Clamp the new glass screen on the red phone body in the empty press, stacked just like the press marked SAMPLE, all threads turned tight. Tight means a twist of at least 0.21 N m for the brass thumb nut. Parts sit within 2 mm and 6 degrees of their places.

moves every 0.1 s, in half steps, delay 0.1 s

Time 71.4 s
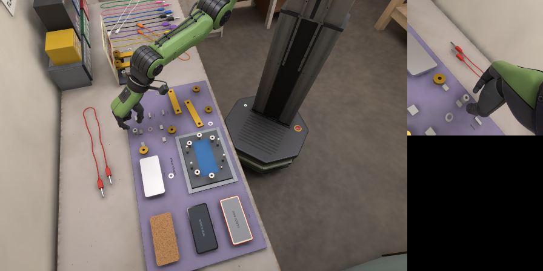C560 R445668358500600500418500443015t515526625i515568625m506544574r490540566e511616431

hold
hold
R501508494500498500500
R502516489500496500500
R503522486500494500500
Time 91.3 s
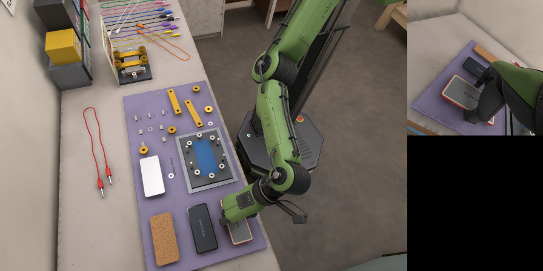C560 R525675285500600500404500473036t515511624i515580625m507544571r490540563e549618367

Rm500500497
Rm500500497r500500497
hold
R502490499500502500500m500500497r500501497
R502478499501504502500
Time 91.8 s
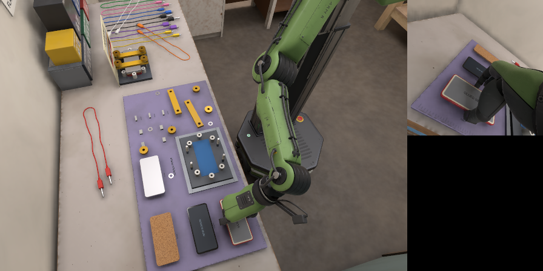C560 R525675285500600500404500473036t515511624i515580625m507544567r490540559e549618367

R500458500501506502500m500500497
R500442500501508504500m500501498r500501499
R502428499501510504500
R501426502502510503500
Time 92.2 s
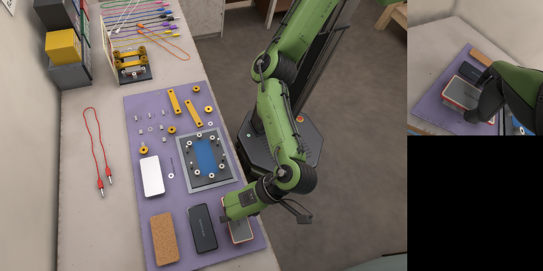C560 R525668285498600500403498477036t515511624i515580625m507544563r490541557e548617366

R501450502r500501499
hold
R500498500500502500500
hold
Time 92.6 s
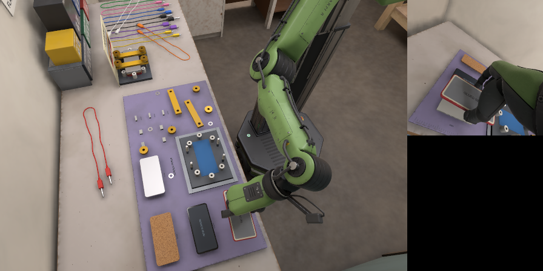C560 R525658285496600501402497482036t515511624i515580625m507545563r490543556e546614364

R500498500500500500500
B500500499
B496500490
B490500473
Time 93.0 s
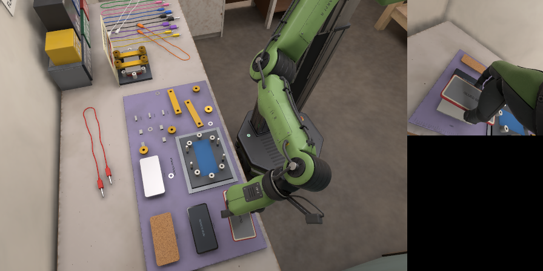C560 R525658285497600501402497482036t515511624i515580625m507545563r490543556e546614364

R498500504 B483501454
R496498508 B478501440
R495498506 B475501434
B476501436
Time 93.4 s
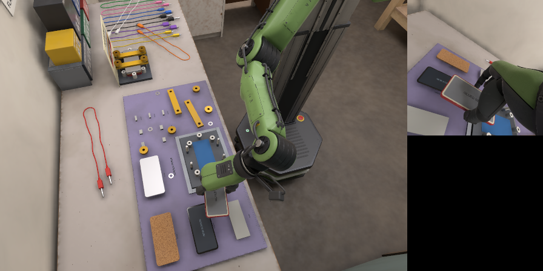C560 R506658303496600502400497493036t515511624i515580625m507545563r490543556e536614379

B480501444
R505498497 B486501460
B493500480
R504500495
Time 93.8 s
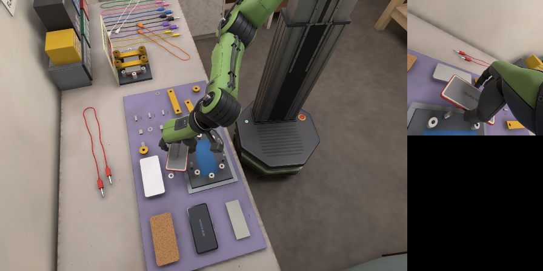C560 R483658332497600502400497509036t515511624i515580625m507545563r490543556e525614401

R504500495
hold
hold
hold
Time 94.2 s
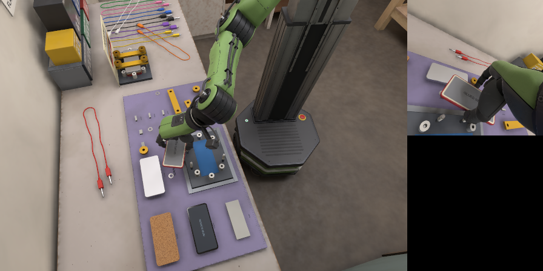C560 R483658332497600502401497510036t515511624i515580625m507545563r490543556e525614403

hold
hold
R509500499500498500500
R517500500500494500500
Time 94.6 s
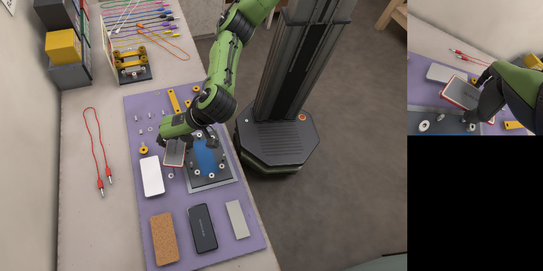C560 R483658333497600502401497510036t515511624i515580625m507545563r490543556e525614403

R533502502498488501500
R544504501498482501500
R562508502498474501500
R570512500500468500500
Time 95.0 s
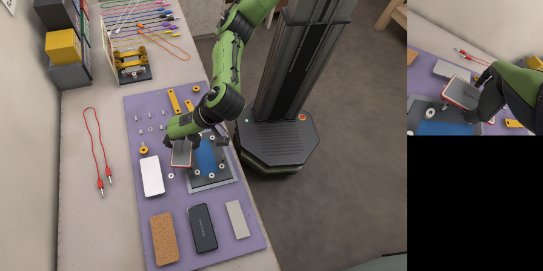C560 R488658333496600501400496502036t515511624i515580625m507545563r490543556e525617406

R573518501499466498500
R563526500498468497500
R539536500498478497500
R515540497499490496500
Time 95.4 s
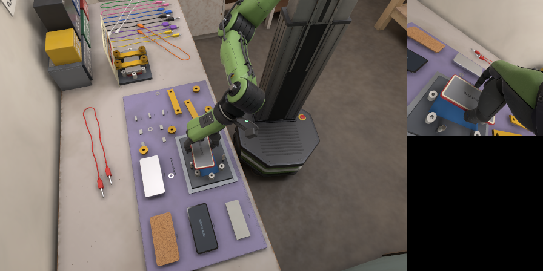C560 R502662333496600499402496479036t515511624i515580625m507545563r490543556e528622413

R503528498
hold
R500502500t501511500i500489499
hold
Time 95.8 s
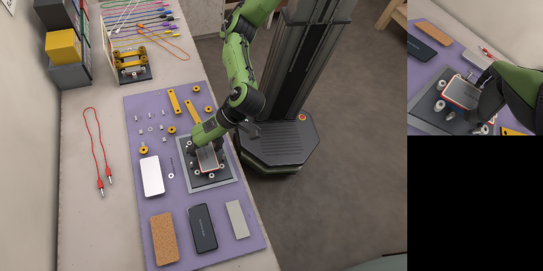C560 R504668333498600499403498475036t515511624i515580625m507545563r490543556e529624415

hold
R502498499
hold
hold
R500500500498498501500
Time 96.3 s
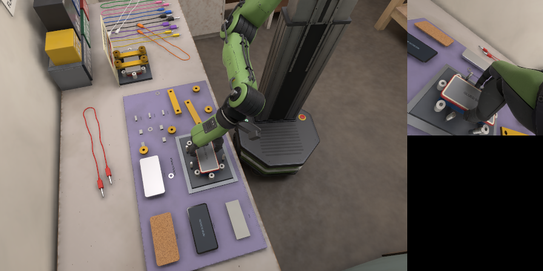C560 R504668333499600499403498475036t515511625i515580625m507545563r490543556e529624415

R500500500498496501500
hold
R500500500500496500500
hold
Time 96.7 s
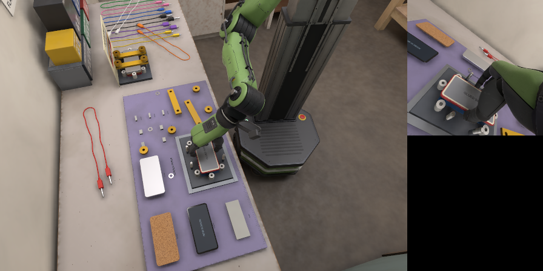C560 R504668333498600498404498473036t515511625i515580625m507545563r490543556e529624415

hold
hold
R500500500
R500502500
R500504500
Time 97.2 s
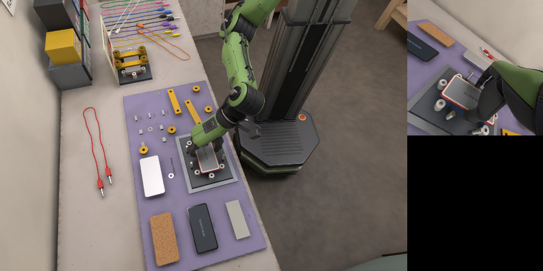C560 R504668333498600498404497472036t515511625i515580625m507545563r490543556e529624416

hold
R501504502
R501504502
R500504500
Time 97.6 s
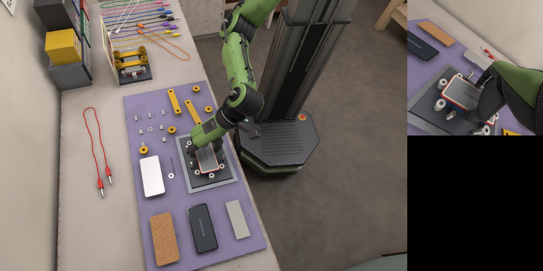C560 R504669333498600498404498472036t515511625i515580625m507545563r490543556e529624416

R502504499t500511499i502489499
hold
hold
hold
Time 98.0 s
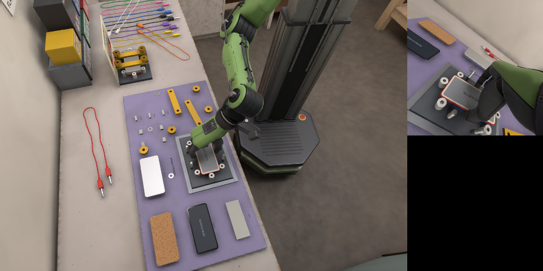C560 R504670333498600498404498472036t515511625i515580625m507545563r490543556e529624416

hold
R501500497500500500500
hold
hold
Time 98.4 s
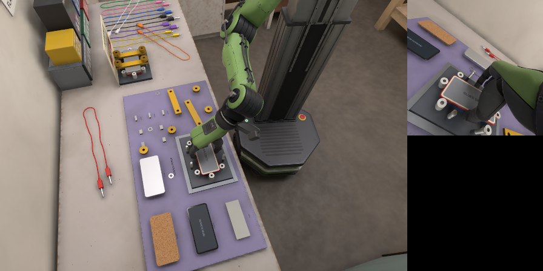C560 R504670333499600498404498472036t515511625i516580625m507545563r490543556e529624416

hold
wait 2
R502498499
hold
hold
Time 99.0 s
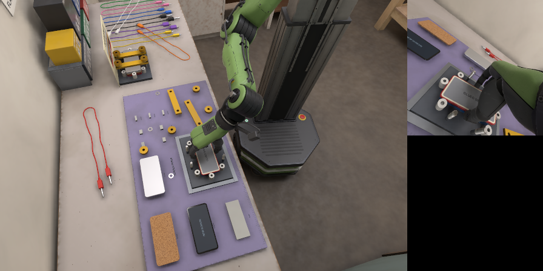C560 R504670332499600498404498472036t515511625i516580625m507545563r490543556e530624416

R502500499
hold
hold
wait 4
R500492500
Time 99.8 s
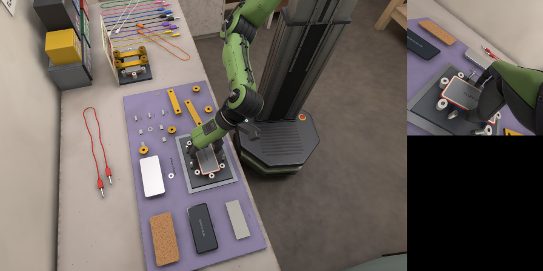C560 R504670332499600498404498472036t514511625i516580625m507545563r490543556e530624415

R501484502
R499484503499500503500
hold
hold
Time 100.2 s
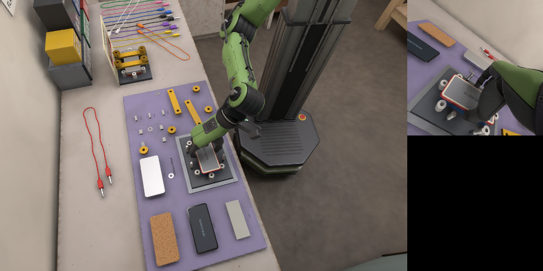C560 R504668332498600498404497472036t514511625i516580625m507545563r490543556e529624416

hold
R503502501500502500500
R503502501499504498500
hold
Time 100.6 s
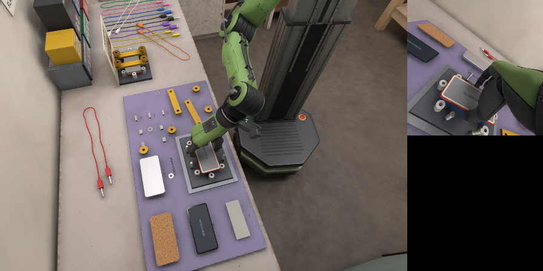C560 R504668333498600498404497472036t514511625i516580625m507545563r490543556e529624416

R500500500497502499500
R500500500497504499500t502511499i500489499
hold
R501500502
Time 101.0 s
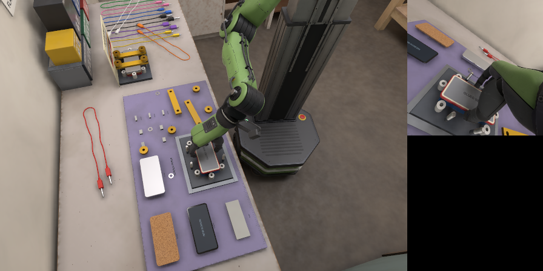C560 R504668333498600496403497475036t515511625i516580625m507545563r490543556e529624416

hold
hold
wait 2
R500500500501498502500
R500498500503496501500
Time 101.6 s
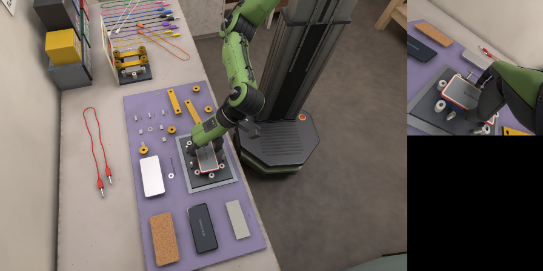C560 R504668333498600496403498475036t516511625i515580625m507545563r490543556e529624416

hold
R500498500503498501500
hold
R500500500500498500500t499511499
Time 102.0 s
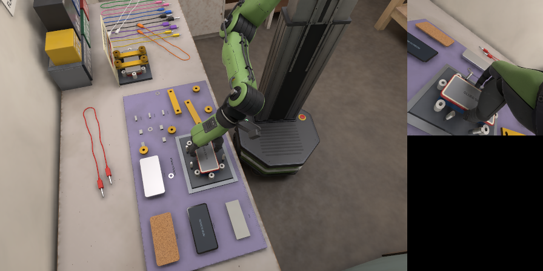C560 R504668333498600498404497473036t516511625i515580625m507545563r490543556e529624416

hold
hold
hold
R502498499
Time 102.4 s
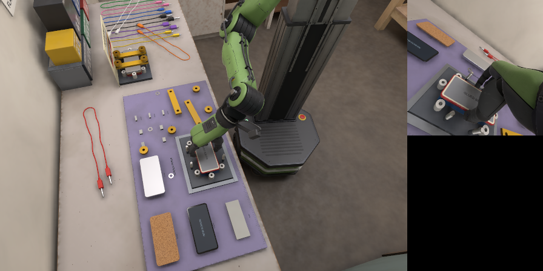C560 R504668333498600498404497472036t515511625i515581625m507545563r490543556e529624416

R502500499502498499500
hold
R500502500
R500504500
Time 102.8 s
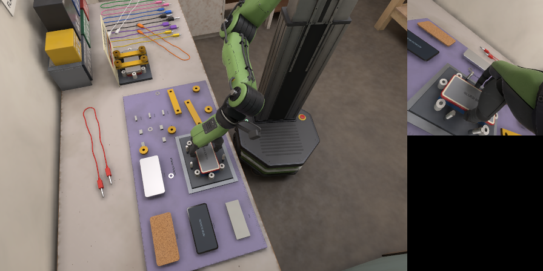C560 R504668333498600499404498472036t515511625i515581625m507545563r490543556e529624416

R500504500
R500504500
R500504500
hold
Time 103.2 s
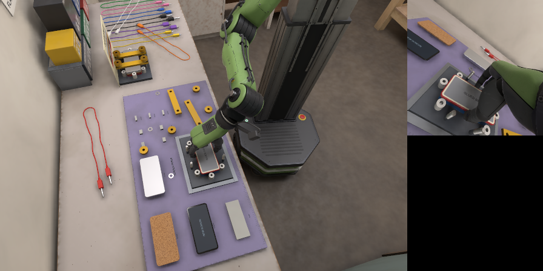C560 R504669333498600499404498472036t515511625i515581625m507545563r490543556e529624416

hold
hold
R502500499
hold
hold
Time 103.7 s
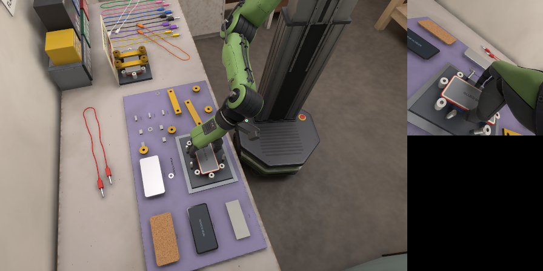C560 R504670333498600499404498472036t514511625i515581625m507545563r490543556e529624416

hold
hold
R501498497
hold
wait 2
